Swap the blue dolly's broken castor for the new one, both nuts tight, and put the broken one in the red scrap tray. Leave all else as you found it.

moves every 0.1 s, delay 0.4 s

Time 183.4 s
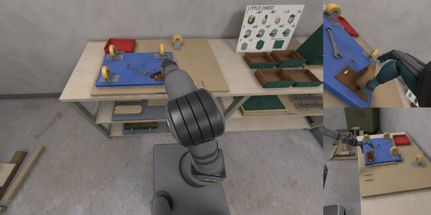C558 R504620389498591542495458590080t513489603i518589604m503590605e515554276

R500503502
hold
hold
hold
Rt500507501i500495501m500495500
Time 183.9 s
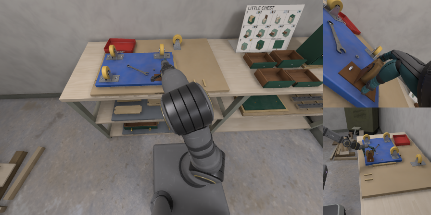C558 R504628392498591542495458591080t513489603i518589604m503590605e513557282

hold
Rt500504501i500495501m500495500
Rt500499501i500499500m500495500
Rm500495500
Rm500495500
Rt500505501i500495501m500499500
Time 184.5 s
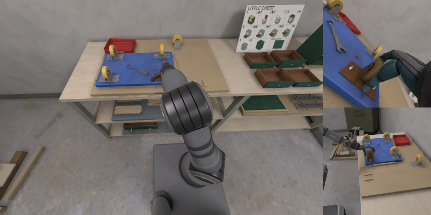C558 R504628392498591542495458591080t513492603i518585605m503586605e513557282

Rt500518503i500487502m500495500
Rt501531502i499480502m500491500
Rt501531501i499479501m500490500
Rt501531500i499477500m500488500
hold
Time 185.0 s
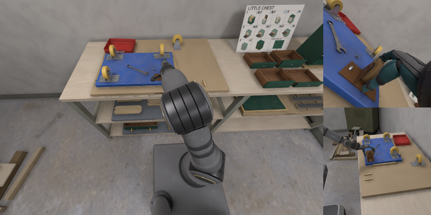C558 R504628392498591542495458590075t513494605i518582606m503582605e513557282

hold
R501498500m501488499
R501494500
R501487500
R501478502
R501464504
R500451507
R500444513
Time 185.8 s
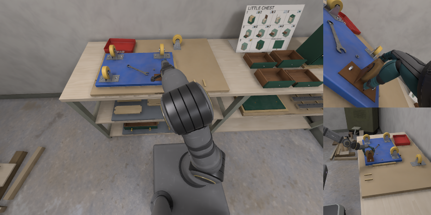C558 R504628392498591542495458591069t513498605i518580606m503580605e514556281

R500446519
R501457523
R500469522
R500482515
R500491508
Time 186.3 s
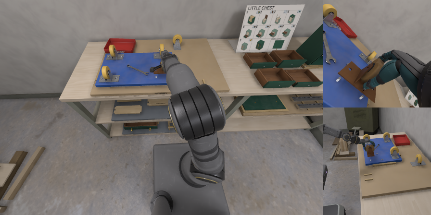C558 R504612394498591542495458591069t513498605i518579606m504580605e517554278

hold
hold
hold
B503502500
B511506500
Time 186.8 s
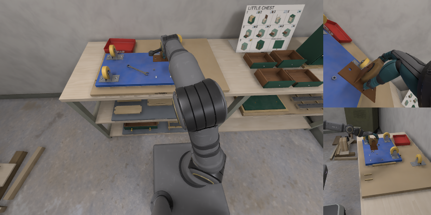C558 R504600402498591542495458591069t513498605i518579606m504580605e519555282

B523512500
B535519499
B544525499
B551529499
B556531499
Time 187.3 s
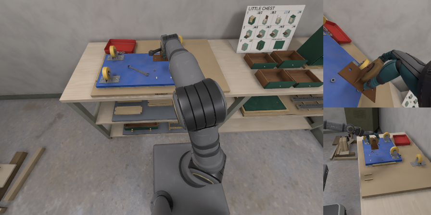C558 R504599402498591542495458590069t513498605i518579606m504580605e519555282

B558531499
B556530499
B551528499
B543524500
B533518500
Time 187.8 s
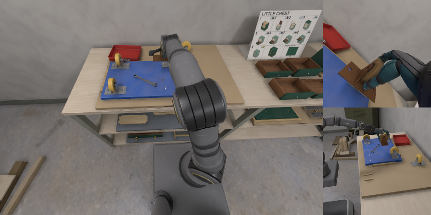C558 R504600402498591542495458590069t513498605i518579606m504580605e519555282

R502498498 B522512500
hold
hold
hold
hold
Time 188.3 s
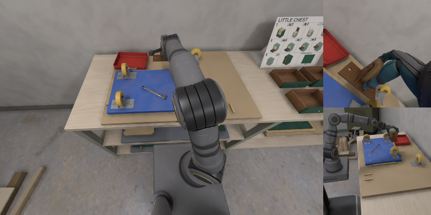C558 R504600402498591542495458591069t513498605i518579606m504580605e520555280

hold
hold
hold
R492502505502497500500
R482506511503494501500
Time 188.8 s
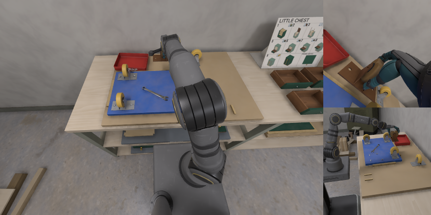C558 R504600402498591542495458591069t513498605i518579606m504580605e519555282

R468512519506490501500
R457516524507487502500
R450519528509484502500
R448519529509483502500
R449518530509483503500
R448518529509483504500i500479500m499489500
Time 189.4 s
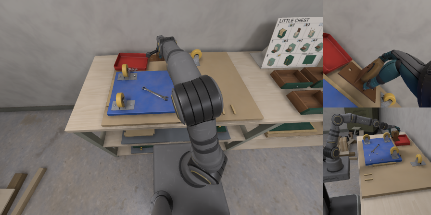C558 R498602405495589545490455589069t513498605i518579606m504580605e519556286

R448518530509483505500
R448519530509483505500
R452521529509484505500
R459525527508486505500
R474531521506491504500
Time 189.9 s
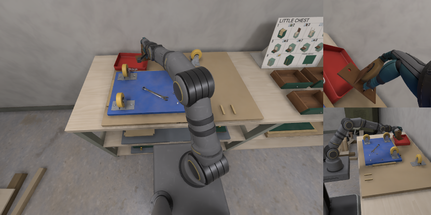C558 R476611418482583552471445578069t513498605i518579606m503580605e522565303

R489537514
R497535507
R500529502501499501500
R500519500
R501511499
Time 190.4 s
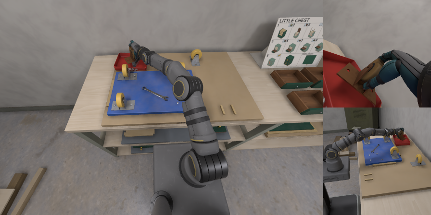C558 R455623430465575555459434563069t513498605i518579606m503580606e525588322

R500505499
hold
hold
R501499500
hold
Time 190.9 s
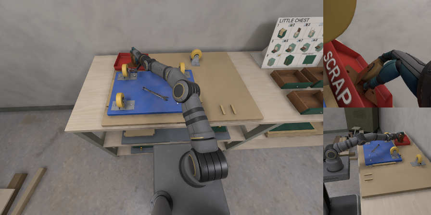C558 R454634432463574556459433562069t513498605i518579606m503580606e525598326

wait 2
Rt501526501i499482500m500491499
Rt500511502i500493501m500496500
Rt500499500i500501500m500501500
Ri500501500
Rt501500500i500501500m500502500
Rt500499500i500501500m500502500
Rt500498499i500504499m500505500
Rt500496499i500506499m500507500
Rt500496499
Rt500497499
Ri500501500
Rt500499500m501501500
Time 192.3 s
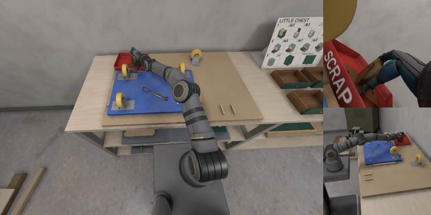C558 R455633432463574556459433562079t513492604i518584605m503585606e525598326

hold
R502496497
R504492493
R508484488
R512476484
R512466483
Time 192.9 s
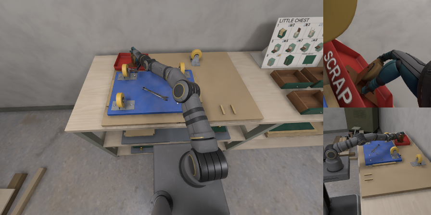C558 R454633432463574556459433562080t513489603i518588605m503590606e525598326

R511459485
R507451490
R504447495
R501450499
R501459500
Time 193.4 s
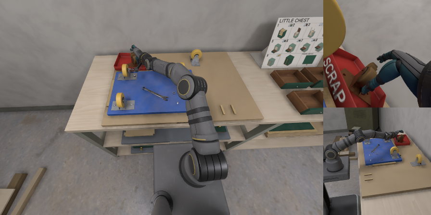C558 R457626427463574556459433562080t513489603i518588605m504590606e529587323

R500475500
R501487500
hold
hold
hold
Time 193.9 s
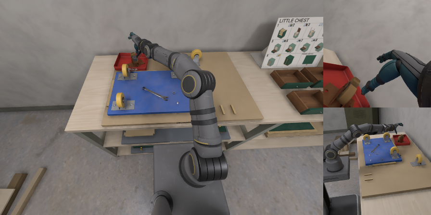C558 R459606425463574556459433562080t513489603i518588605m504590606e530577318

hold
R501500500
R504501501497502502500
R510503502494503504500
R516505504491506507500
R524508506487508509500
R531510507484511512500
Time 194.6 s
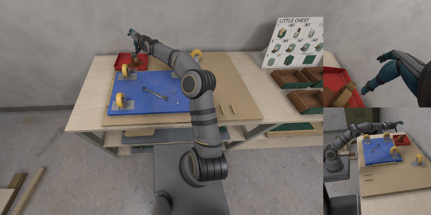C558 R459603425463574556459433562080t513489603i518588605m504590606e530577317

R538512509481515515500e507495498
R546512510479519518500e508495497
R554512511477523520500e508494496
R561511511477527522500e508494495
R568509511478532524500e508493495
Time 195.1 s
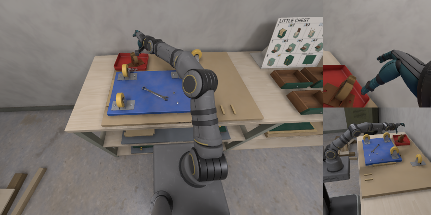C558 R466606426460578548472439574080t513489603i518588605m504590606e531576317

R575508511479536525500e509493495
R580506509482539526500e509492495
R584502507485542527500e509492494
R587500504489544527500e508493494
R587497501492544526500e507493494
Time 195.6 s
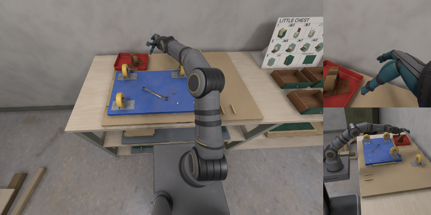C558 R489611430451578538516466592080t513489603i518588605m504590606e535573315

R586496497496543524500e507493494
R582493494499542522500e506494494
R575492491501539519500e506495494
R567492489503535517500e505496495
R558492489504530514500e504496496
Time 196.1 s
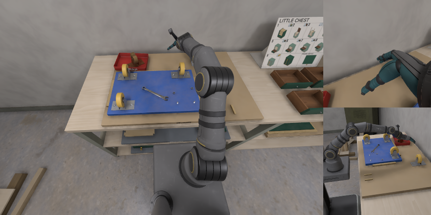C558 R524612434449567554574503567080t513489603i518588605m504590606e539570312

R547493490505525511500e503497497
R534494492504519507500e502498498
R522496494503512504500
R511498497501506502500
R504499499
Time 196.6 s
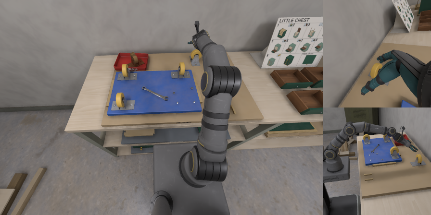C558 R557609431468553578594528519080t513489603i518588605m504590606e542567310

hold
hold
hold
R500508500
R500518500
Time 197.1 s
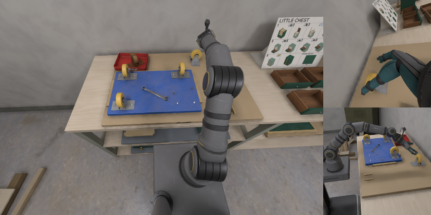C558 R567607429479548585594534503080t513489603i518588605m504590606e543567309

R500532500
R500540500
R500540499
R500532499
R500519499
hold
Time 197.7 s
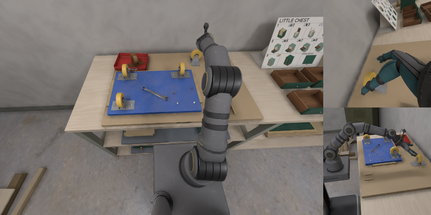C558 R566610429479549585594534503080t513489603i518588605m504590606e542568310

hold
hold
hold
hold
hold
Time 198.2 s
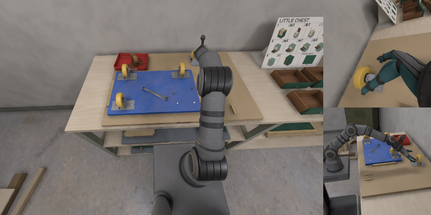C558 R566624428479548585594534503080t513489603i518588605m504590606e539570313

R499505506
R496511511
R493518520
R491521525501499500500
R492521528
R493518526
R495512520
R497507514
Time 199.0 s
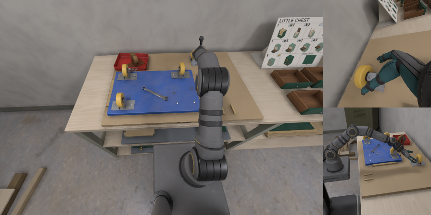C558 R565627432479549585594534503080t513489603i518588605m504590606e539574316

R499503507
hold
hold
R500500500
Ri499501499
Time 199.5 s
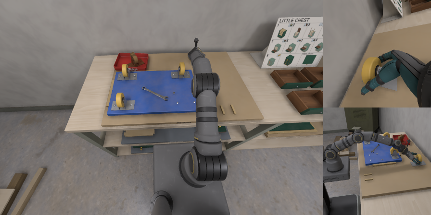C558 R562634442479548585594534504080t513489603i518588605m504590606e540586323

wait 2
Ri500502499
Rt500501501i500501500m500499500
Rt500505502m500495500
R501500500500501500500
Rt500505501i501500500
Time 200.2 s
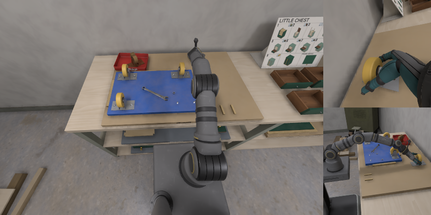C558 R562635442479548585594534504080t513489603i517587605m504590606e540587324

Rt500506500m500496499
Rt499500500m500496500
Rt500499500m500496500
Rm500495500
Rm500495500
Rm500495500
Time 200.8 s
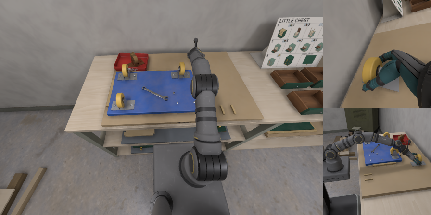C558 R562635442479548585594534504078t513495605i518588605m504584605e540587324

Rt500509502i499494502m500498500
R500499500t500522503i499486503m500495500
Rt501534501i499478503m500490499
Rt501533500i499480502m500488499
Rt501532499m500487499
hold
Rm500486499
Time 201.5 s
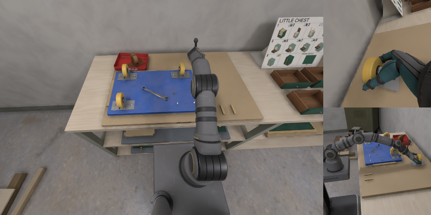C558 R562635442479548585594534504071t513497605i518583606m504579605e540587324

Ri500483502
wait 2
R501496500
R500490499
R500473498
R500455496
R500439494
R499433492500499500500
R492434489500496499500
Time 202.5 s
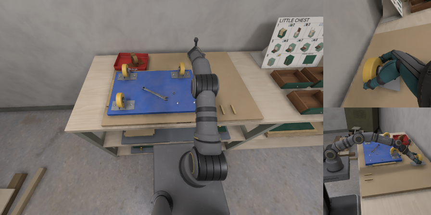C558 R562634442480548585594534503068t513499605i518581606m503579606e540587324

R483440484500493497500
R468457477501486495500e498461469
R455476470502481492500e495457461
R447491465502477491500
R444497463503475490500
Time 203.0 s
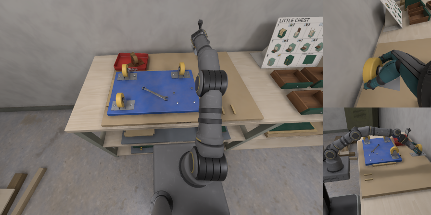C558 R561609439478548585594533505068t512499605i518581607m503579606e541578319

R444499462503475491500
R445500462504475491500
R445500461504476492500
R448500462504477492500
R457501469503481494500
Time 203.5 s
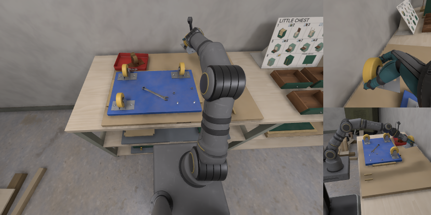C558 R540600426460549577592521534068t512499605i518581607m503579606e539562304

R469501477503486495500
R477501484503490497500
R480501485502491497500e483498487
R481501485502491498500e479499487
R475500481503489497500e478499484
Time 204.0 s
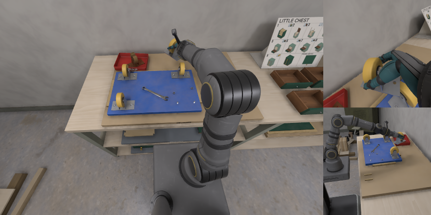C558 R518600410442551564577508563068t512499605i518581607m503579606e535554289

R466499475505485497500
R458501469506482496500
R454506467507480495500
R458517470506482495500
R471533479504487497500
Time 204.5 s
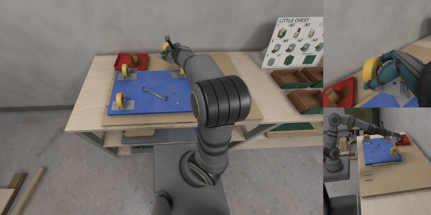C558 R508601403435551557567502574068t512499605i518581607m503579606e528552283

R484545489502493498500e460515508
R495551496501497499500e454521514
R499548499
R502541500t503531500i498483502m501487499
R502531500
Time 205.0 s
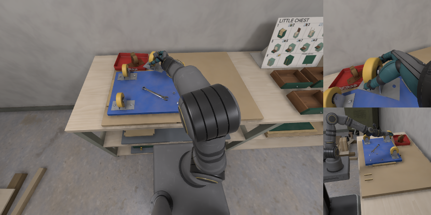C558 R491608391426551544547492588068t512499605i518581607m503579606e521552277

R502520500
R501511500
R501504500
hold
hold
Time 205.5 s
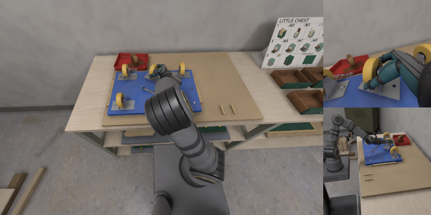C558 R490627390426551543545491589069t512498605i517582606m503578606e505561283

R501499500
hold
hold
hold
Rt500531499i500483502m501488499
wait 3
Rt499525500i500487501m500490499
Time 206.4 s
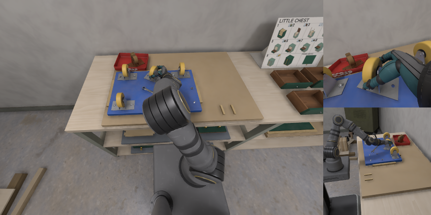C558 R490628390426551543545491589069t514498605i516582606m503578606e504562284

Rt500509501i500495501m500496500
Rt500499500i500501500m500501500
Ri500502500m500501500
Rt500499500i500501500m500502500
Rt501499500m500502500
Rt501497499i500501500m500506500
Rt500495499i500503499m500509500
Rt500495499i500504499
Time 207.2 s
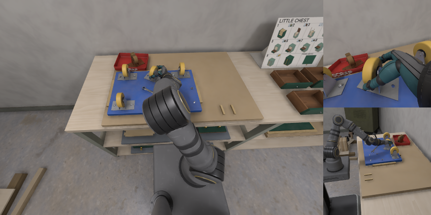C558 R490628390426551543545491589074t513495605i517584606m504580606e504562284

Ri500505498
Rt500499500
Ri500502499
hold
hold
hold
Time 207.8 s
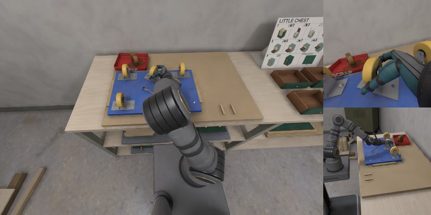C558 R490628390426551543545491589080t513489603i517588604m504589606e504562284

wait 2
R500500500500501495500
R499500500499503489500
R498500500498506479500
R497499500497509472500
R496498499497510466500
R496497499497510465500
R496497499497510464500
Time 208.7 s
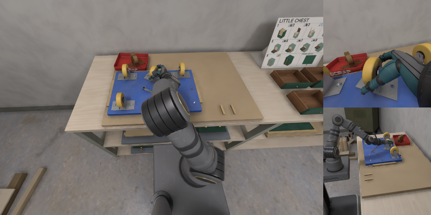C558 R490628390431557544546488588080t513489603i517590604m504589606e504562283

R496497500497511464500
R495498500497511464500e479521495
R495499500497511465500e481521501
R497499500497509470500
R498500500498507476500
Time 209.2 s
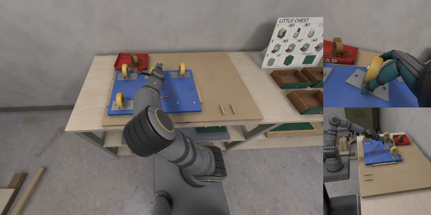C558 R490629390473584548547468582080t513489603i517590604m504589606e495567274

R499501500499504486500
R500500501500502493500
R501500501
hold
hold
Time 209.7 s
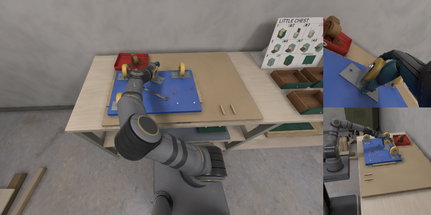C558 R489628389519587545540451578080t513489603i517590604m504589606e488575274

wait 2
R501500499t500505501i500490501m500495499
R500500498500499500500
Rt500506501i500492501m500496500
Rt500507500i500498500m500494500
hold
Rt499505500i500500501m500495500
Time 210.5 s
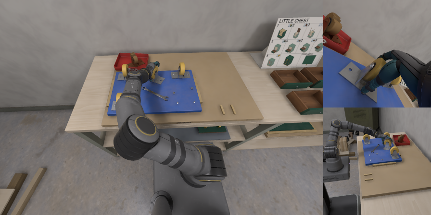C558 R489629390523586545539450577080t513490604i517587604m504588606e486577274

R501499500t500506501i500493501m500498500
Rt500518501i500485501m500494500
Rt501530499i500478500m500489500
Rt501535497i499477500m500488500
Rt502535496i499477499
